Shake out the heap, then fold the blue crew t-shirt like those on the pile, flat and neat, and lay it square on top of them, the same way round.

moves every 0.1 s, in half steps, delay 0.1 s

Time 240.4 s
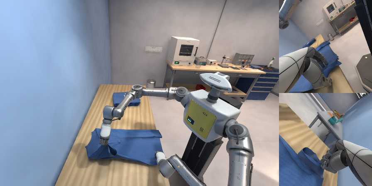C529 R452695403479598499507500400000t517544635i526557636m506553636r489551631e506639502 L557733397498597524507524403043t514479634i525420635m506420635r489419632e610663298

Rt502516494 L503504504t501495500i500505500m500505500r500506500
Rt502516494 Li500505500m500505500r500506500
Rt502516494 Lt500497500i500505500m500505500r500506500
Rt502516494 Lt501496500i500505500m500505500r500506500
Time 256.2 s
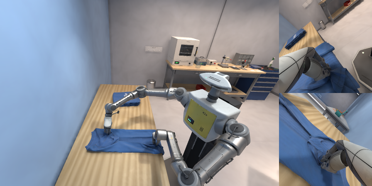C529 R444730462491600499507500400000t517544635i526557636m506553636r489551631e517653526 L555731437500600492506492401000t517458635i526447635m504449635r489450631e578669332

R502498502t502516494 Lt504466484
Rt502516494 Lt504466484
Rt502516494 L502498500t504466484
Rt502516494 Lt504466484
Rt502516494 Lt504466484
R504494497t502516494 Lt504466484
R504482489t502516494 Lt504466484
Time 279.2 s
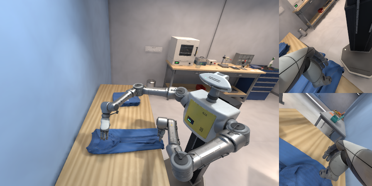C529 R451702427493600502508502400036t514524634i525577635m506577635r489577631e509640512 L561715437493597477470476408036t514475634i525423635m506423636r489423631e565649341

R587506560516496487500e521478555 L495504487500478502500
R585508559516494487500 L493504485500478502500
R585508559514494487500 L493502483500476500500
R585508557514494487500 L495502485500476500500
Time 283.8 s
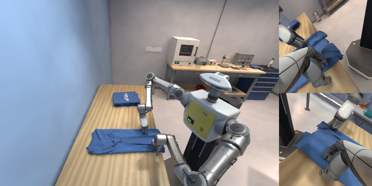C529 R532733480510596525518523404036t514524634i525577635m506576635r489577631e542630560 L553733417502597476506476403036t514475634i524423635m506423635r489423631e579661323

Rt500498500i500502500m501506502r500504500 L503502495t500502500i499499500m500499500r500498500
Rt499497500i500503500m501508501r500506500 L502500489t499504500i500496500m500496500r500496500
R502498500m500509501r500506500 L503498483i500495500m501495500
R500484500r500505500 L503484485
R498468498t500499500 L503468493
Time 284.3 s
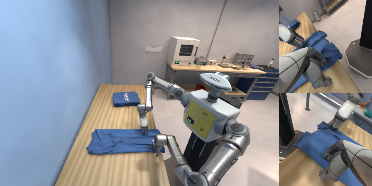C529 R532732480510596525518523404044t514522634i525580635m507583636r489583631e542629560 L553732415502597476506476403044t514479634i524418635m507418635r489419631e580660321

R498458498m500503501r500499500 L502458498
R496456499500502502500m500497499r500497500 L500458498500498500500i501501501m499501500
R482462500499512504500m500496499 L485462495502488500500
R465468497497524505500m500496499 L466470490504478501500i500501500e500480492
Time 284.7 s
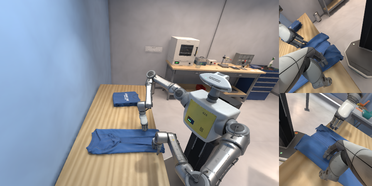C529 R529724480509597524515523404044t514521634i525580635m507583636r489582631e544623561 L551724414502597476509476403044t514479634i525419636m507419635r489419631e579655320

R456474496497532507500 L455474489504472501500m500501500e502486491
R455474497497532507500 L455472490505472503500
R457474498497532507500 L457474490505472503500
R457472498498532509500 L455472490505472503500
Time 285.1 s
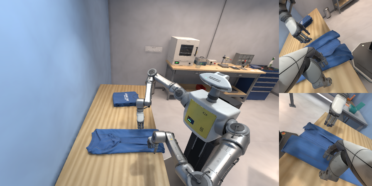C529 R519718479510597520491521403043t514521634i525580635m507581635r489582631e546619562 L542718413505598481529480406044t514479634i525419635m506419635r489419631e580653318

R459472498498532509500 L457474490504472501500
R456472496496532509500 L457472490505472503500
R456474496496532509500 L457474488505472503500
R457474498498532509500 L455474489505472503500
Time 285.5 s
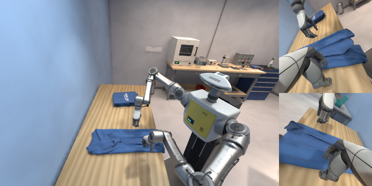C529 R511714478509598516471518406043t514521634i525580635m507581635r489582631e547617563 L534714411508599485545483413044t514479634i525419635m506419635r489419631e580652318

R457474498498532509500 L455474490505472503500
R456474496498532509500 L456474492503472504500
R456480494497532507500 L450480494503470504500
R456486492497532507500 L441484499503470505500
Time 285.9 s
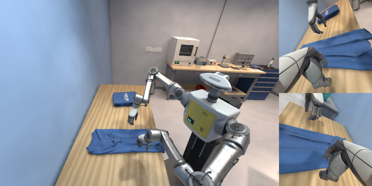C529 R500708478508599512446514417043t514521634i525580635m507581635r489582631e548617563 L522708409509599490565486425044t514479634i525419635m506419635r489419631e579652319

R454490493497534505500e484516493 L437490500501468506500
R451488491497534505500 L437490502501468506500
R451488491497532507500 L437490502501466506500
R454488493497532507500 L437490502502466508500
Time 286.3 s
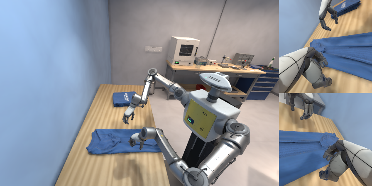C529 R489706476507599508427510432043t514521634i525580635m507581635r489582631e545620562 L508706410509599493581489442044t514479634i525419635m506419635r489419631e575654325

R456490492497532507500 L439488502502468508500
R454488493497532507500 L439488502501468506500
R453490491499532504500 L437490502501468506500
R453488491499534504500 L437490502502466508500e476500543
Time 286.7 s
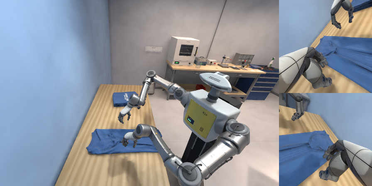C529 R479705474505600505413507451043t514521634i525580635m507581635r489582631e541625559 L494704410507600496593492463044t514479634i525419635m506419635r489419631e571655333

R453488491497534507500 L437490502502466508500
R453488491497532507500 L437490502501468506500
R454488493499532506500 L440488504501468506500
R454488493499532504500 L440488504502468508500
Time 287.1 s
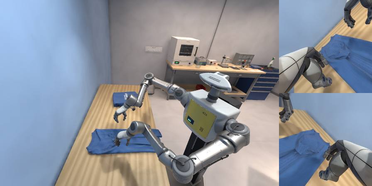C529 R468703473503600502404503473043t514521634i525580635m507581635r489582631e536632555 L481703411504600499599496486044t514479634i525419635m506419635r489419631e566654343

R455488490497532505500 L437490502502466508500
R457490490497530507500 L441490501501470506500
R474492493499520504500 L466492503499480504500
L490496502499492504500
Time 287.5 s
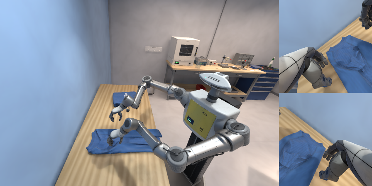C529 R459701471500600499400500493043t514521634i525580635m507581635r489582631e531637550 L469701412501600500600499506044t514479634i525419635m506419635r489419631e562653353

R504496499
hold
hold
hold
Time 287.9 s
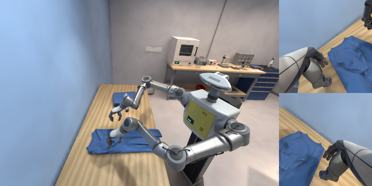C529 R460701471500600499400500493043t514521634i525580635m507581635r489582631e531637550 L469701412500600500600500507044t514479634i525419635m506419635r489419631e562654354

R500500500 L500498500
hold
R502498500
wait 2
R504496497
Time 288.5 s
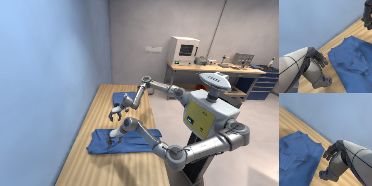C529 R459701471500600500400500493043t514521634i525580635m507581635r489582631e531637550 L468701412500600500600500507044t514479634i525419635m506419635r489419631e562654354

R505498493 L507498493 B501499498
R505498485500498502500 L509498486500498500500 B502499496
R506498478500496500500e487506484 L513498481 B502498493
R507498472500496500500e484502483 L516498477500496500500 B503497491
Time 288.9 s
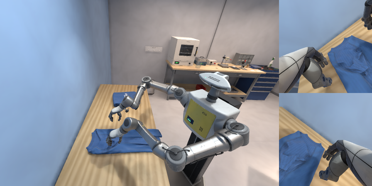C529 R459701471500600500400500493043t514521634i525580635m507581635r489582631e530638550 L468701412500600500600500507044t514479634i525419635m506419635r489419631e561654352

R510496467500496500500e484510481 L518498468500494500500e509500472 B504496489
R511498463500494500500 L521500463500494500500 B505496487
R510498457500494500500 L522498457500494500500 B506495485
R513496451500494500500 L528498454500494500500 B507494483
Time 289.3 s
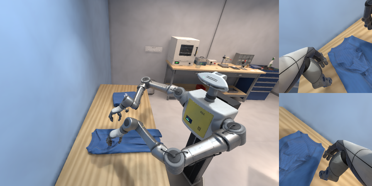C529 R459701471500600500400500493043t514521634i525580635m507581635r489582631e528640551 L469701411499600500600501507044t514479634i525419635m506419635r489419631e558655349

R514496446500492500500 L529498449500494498500 B507494482
R515498442500492500500 L532498445500492498500 B507493480
R516498438500492502500 L533496440500490500500 B507493479
R516498436500490500500 L535498440500492500500e524502448 B508492478
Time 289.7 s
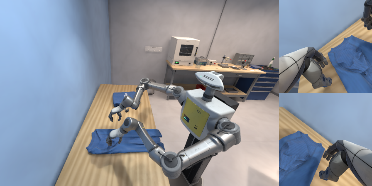C529 R459701471500600500400500493043t514521634i525580635m507581635r489582631e527643553 L469701411499600500600501507044t514479634i525419635m506419635r489419631e554656346

R517498431500490500500 L536498436500492498500 B509492477
R517496429500490500500 L536500434500490498500 B509492476
R517500429500490500500 L535502432500490498500 B509492475
R518498427500490500500e468516453 L539498431500490500500 B509491475
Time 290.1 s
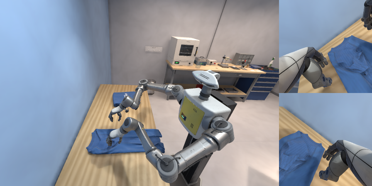C529 R459701471500600500400500493043t514521634i525580635m507581635r489581631e523649554 L469701411500600500600500507044t514479634i525419635m506419635r489419631e548658340

R518498427500490500500e468514453 L540498433500490498500 B509491475
R519498429500490500500e471516455 L540498433500490498500 B509491475
R517498431500490500500e470516453 L536498434500490498500 B509492475
R517496431500490500500 L536498434500490500500e532496447 B509492476
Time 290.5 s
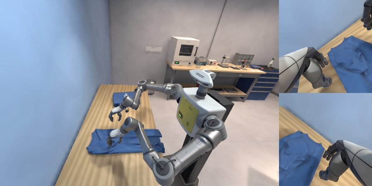C529 R460701471500600500400500493043t514521634i525580635m507581635r489581631e521651555 L469701412500600500600500507044t514479634i525419635m506419635r489419631e544659338

R517496431500490500500 L534498434500490500500 B509492477
R515496434500492500500 L535498438500492498500 B508492478
R515500440500492500500 L533500442500492498500 B508493479
R513498444498492500500 L530498447500492498500 B507494480
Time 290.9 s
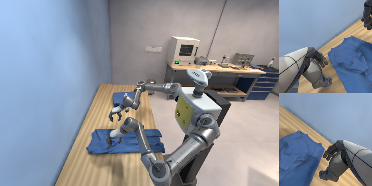C529 R459701471500600500400500493043t514521634i525580635m507581635r489582631e518653556 L469701411500600500600500507044t514479634i525419635m506419635r489419631e539659335

R512498449500492502500 L527498450500492500500 B507494482
R513498453500494502500 L524498455500494500500 B506494484
R512498457500494500500 L523500461500494498500 B506495486
R509498464e485500474 L520500467 B505496487
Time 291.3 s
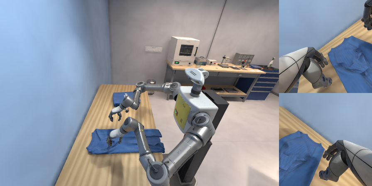C529 R459701471500600500400500493043t514521634i525580635m507581635r489582631e516656557 L469701411500600501600500507044t514479634i525419635m506419635r489419631e535660333

R508498470500496500500 L517498472498496500500 B504496489
R508498476500496500500 L514498477 B503497491
R507498482 L511498484500498500500 B502498494
R504496491 L506498489 B501499496
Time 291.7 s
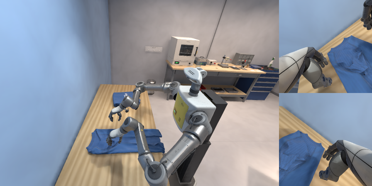C529 R460701471500600500400500493043t514521634i525580635m507581635r489582631e516656557 L469701412500600500600500506044t514479634i525419635m506419635r489419631e534659333

R503498495 L505498495500498500500
L504498499
R502498500
hold
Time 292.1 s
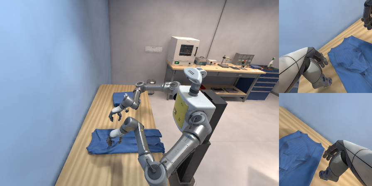C529 R460701471500600500400500494043t514521634i525580635m507581635r489582631e516656557 L469701412500600500600500507044t514479634i525419635m506419635r489419631e534659333

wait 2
R465506497501500496500 L462506501501500496500
R427514492500500490500 L422514505500500490500
R408520488500500488500 L399520506500500488500
R406520490500500490500 L399520506502500489500
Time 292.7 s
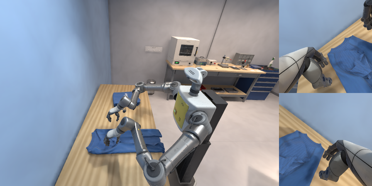C529 R450703470505600501400505494043t514521634i525580635m507581635r489581631e512656551 L459703412505600500600495507044t514479634i525419635m506420635r489419631e528658339

R411518491500500490500e470488439 L403518505502500489500e457486560
R413516491500500490500e468486431 L405516504502500489500e454482568
R412516489500500492500e470488420 L403516505500500492500
R414518488500500492500 L407518504500500492500
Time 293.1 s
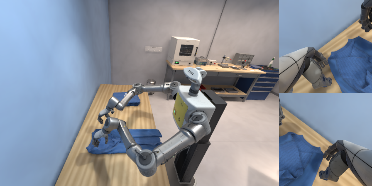C529 R434707468514599501401514493043t514521634i525580635m507581635r489581631e507653541 L441707413514599501599486507044t514479634i525419635m506420635r489419631e521656349

R431528493501500494500 L425528503501500494500
R452538495 L449540500
R465544497500500500500 L463544499500500500500
R467544496500500498500 L465544499500500498500
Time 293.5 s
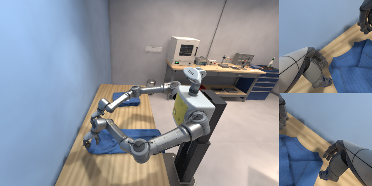C529 R418715466520598501402520493043t514521634i525580635m507581635r489581631e503654523 L424715414520598501598480506044t514479634i525419635m506420635r489419631e514656366

R465546497502500498500 L463546499500500498500
R467546496502500498500 L463546499500500498500
R481538498 L478538500
R496528499 L496528501
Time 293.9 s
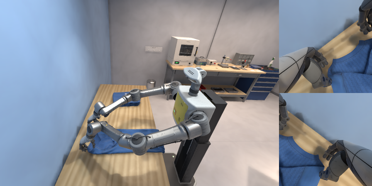C529 R410725465524597501403524493043t514521634i525580635m507581635r489581631e503656507 L416725413524597502597476506044t514479634i525419635m506420635r489419631e512657381

R505524503 L506524499
R508524500 L506524499
R506524501 L504524499
R506522501 L504524501
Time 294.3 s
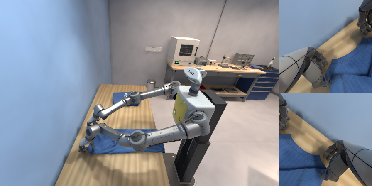C529 R410730466523597502403523493043t514521634i525580635m507581635r489581631e504658503 L416730413523597502597477506044t514479634i525419635m506420635r489419631e512660384

R510514500 L510514500
R517502503 L516502501
R521496504 L520496500
R523496504 L521496502
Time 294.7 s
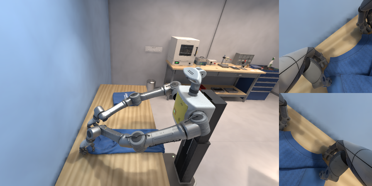C529 R410733465522597502403523493043t514521634i525580635m507581635r489581631e504660504 L416733413522597501597478506044t514479634i525419635m506420635r489419631e513661382

R521498502 L518498500
R518498500 L516498501
L512498500
R508496500
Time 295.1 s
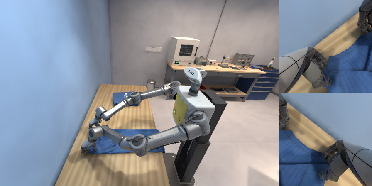C529 R414733466522597502403522493043t514521634i525580635m507581635r489581631e504661511 L420733414522597501597478506044t514479634i525419635m506420635r489419631e514663377

hold
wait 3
L504496501
R506496501
L506496501
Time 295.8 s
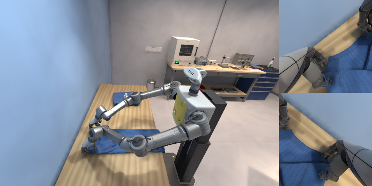C529 R414733466522597502403522493043t514521634i525580635m507581635r489581631e504661512 L420733414522597501597478506044t514479634i525419635m506420635r489419631e514663377

hold
hold
hold
Ri500501500
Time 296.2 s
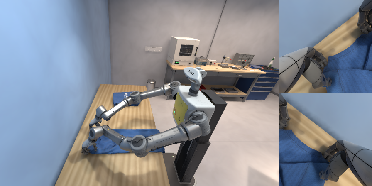C529 R415733466522597502403523493043t514521634i525580635m507581635r489581631e504661512 L420733414522597501597478506044t514479634i525419635m506419635r489419631e514663377

Rt501503500i500497500m500496500r500496500 Lt501496500i500503500m500504500r500504500
Rt501504500i500496500m500495500r500495500 L504498501t501495500i500504500m500505500r500505500
Rt501504500m500495500r500495500 Lt501495500i500505500m500505500r500505500
Rt501504500i500496500m500495500r500495500 Lt501496500i500504500m500505500r500505500
Rt501504500i500496500m500495500r500495500 Lt501496500i500504500m500505500r500505500
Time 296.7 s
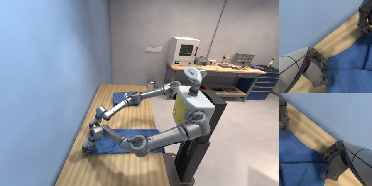C529 R415733466522597502403522493034t514526634i525576635m507575635r489575631e504661512 L420733414522597501597478506032t515474634i525424635m506426635r489425631e514663377

Ri500496500m500495500r500495500 Lt501496500i500504500m500505500r500505500
Rt501504500i500496500m500495500r500495500 Lt501496500i500505500m500505500r500505500
Ri500496500m500495500r500495500 Lt501496500i500505500m500505500r500505500
Rt501504500i500496500m500495500r500495500 Lt501496500i500505500m500505500r500505500
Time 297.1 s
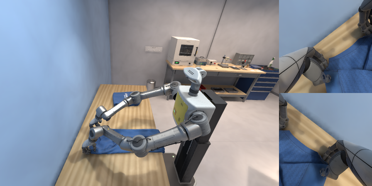C529 R415733466522597502403522493024t515529634i525571635m507569635r489569631e504661512 L420733414522597501597477506023t515470634i525429635m506431635r489431631e514663377

Rt501504500i500496500m500495500r500495500 Lt501496500i500505500m500505500r500505500
Ri500496500m500495500r500495500 Lt501496500i500505500m500505500r500505500
Rt501504500i500496500m500495500r500495500 Lt501496500i500505500m500505500r500505500
Rt501504500i500496500m500495500r500495500 Lt501495500i500505500m500506500r500505500
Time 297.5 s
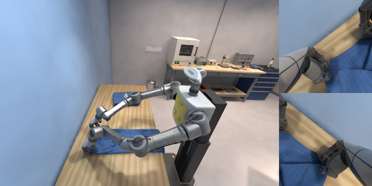C529 R415733466522597502403522493013t516534634i525566635m507562636r489562631e504661512 L420733414522597501597477506011t516465634i525436636m506438636r489438631e514663377

Rt501504500i500496500m500494499r500495500 Lt501495500i500506500m500506500r500505500
Rt501504500i500496500m500494499r500495500 Lt501495500i500506500m500506500r500505500
Rt501504500i500495500m500495500r500495500 Lt501494500i500507500m500507499r500505500
Rt501504500i500495500m500495500r500495500 Lt501493500i500507499m500507499r500505500
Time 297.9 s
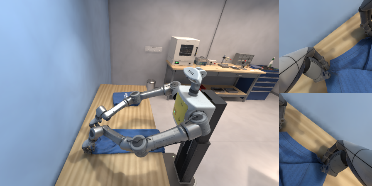C529 R415733466522597502403522493004t516538634i525561635m507556635r489556631e504661512 L420733414522597501597478506004t516462635i525441636m507443637r489444632e514663377

Rt501505500i500495500m500495500r500496500 Lt501495498m500503498r500504500
Rt501506500i500494500 Lt502480494i497512496m499508496
Rt501508499i500494499 Lt504468487i495518493m499512494
Rt501506499i499496499 Lt505461482i494522490m499515493
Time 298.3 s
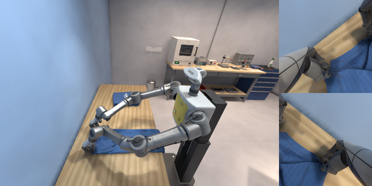C529 R415733466522597502403522493001t516538636i526556636m507554637r489552631e504661512 L420733414522597501597478506001t516462636i523444636m507445637r489449632e514663377

Rt502519493i497490496m499493496 Lt505461482
Rt504531487i496484493m499489494 Lt505461482
Rt505538483i495480491m498487493 Lt505462482m504512493
R506498501t505537483 Lt504465483i494519491
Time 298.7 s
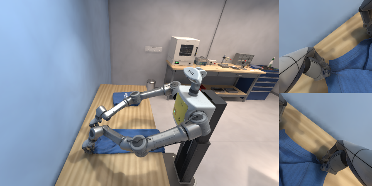C529 R415733466522597502403523493000t517542635i527552635m505555637r489552631e504661512 L420733414522597501597477506000t517458635i526446636m503447636r489450631e514663377

Rt504535483i494485492 L506498499t504465483
R507500503t503525487i494482491 L506500501t504466484
R506498501t502522488i495480491m501498499 L506500501t504465484
R506498501t502521488i495478490 Lt504465484
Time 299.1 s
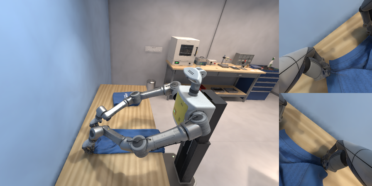C529 R415733466522597502403522493000t519554631i526558637m505542631r489551631e505662513 L420733414522597501597478506000t517457635i526446636m507446637r489449631e514663376

R506498501t502521488 L506500499t504466484
Rt502521488m500499499 Lt504466484
R506498501t502521488 L506500501t504466484
R506500501t502521488 Lt504466484
